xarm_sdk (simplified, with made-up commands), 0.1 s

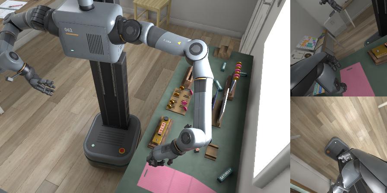R 249 -181 215, -9 91 -39, -20 -40 -89, 96, tips 17 -13 122, 29 106 123, 6 107 125, -18 107 121. L 495 428 133, 11 6 -99, -11 99 4, 50, tips 17 -14 124, 27 -80 125, 6 -80 125, -13 -40 66. Base. Camera 918 424 1009, -66 -12 -74, -19 98 2
right.set_servo_cartesian([249.3, -180.8, 214.9, -113.8, 12.9, 0.2])
right.set_gripper_position(850)
right.move_thumb(16.9, -12.7, 121.9)
right.move_index(29.1, 106.0, 123.5)
right.move_middle(5.6, 107.0, 124.6)
right.move_ring(-18.0, 106.8, 121.1)
left.set_servo_cartesian([495.4, 428.1, 133.1, 177.4, 6.8, -174.2])
left.set_gripper_position(440)
left.move_thumb(16.8, -13.8, 123.6)
left.move_index(26.6, -80.3, 124.6)
left.move_middle(5.6, -79.8, 125.0)
left.move_ring(-13.1, -39.9, 66.4)
base.move(0.0, 0.0, 0.0)

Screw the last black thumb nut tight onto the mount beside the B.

right.set_servo_cartesian([248.9, -180.8, 215.0, -113.8, 12.9, 0.3])
right.move_thumb(16.8, -12.7, 121.9)
left.set_servo_cartesian([495.0, 428.2, 133.2, 177.4, 6.9, -174.2])
left.set_gripper_position(445)
left.move_thumb(16.4, -13.2, 123.6)
left.move_index(26.9, -80.0, 124.9)
left.move_middle(5.6, -79.8, 124.9)
left.move_ring(-13.3, -40.1, 65.7)
base.move(61.1, 0.0, 0.0)
